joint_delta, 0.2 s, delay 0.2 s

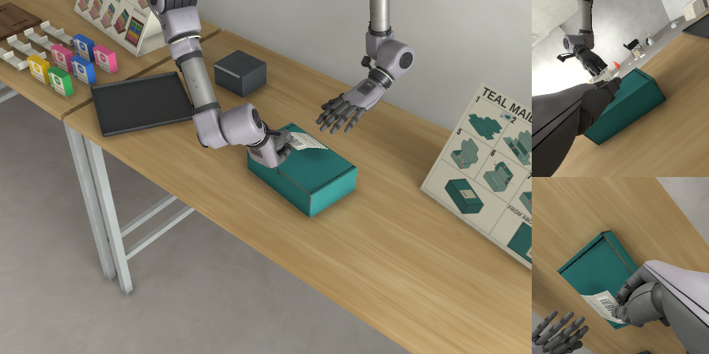R joints -53 7 98 -138 69 -139, -64 -61 970, -48 84 -25, 12 -21 -97, 0, tips 15 42 124, 21 54 125, 5 53 125, -12 43 56, -28 40 51. L joints -58 8 67 -76 54 12, -131 143 902, 6 -27 -96, -24 93 -28, 30, tips 56 -104 74, 30 -143 97, 5 -153 102, -20 -144 98, -44 -122 86. Torso joints 742. Base. Camera 963 -627 1915, -67 33 -67, 44 90 0

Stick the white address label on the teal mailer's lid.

R526482434480451478500t501509497i500496498m500497499r500500501l500500500 L506493495493498500499t500500500i500500500m500500500r500500501l500501499 B500500500
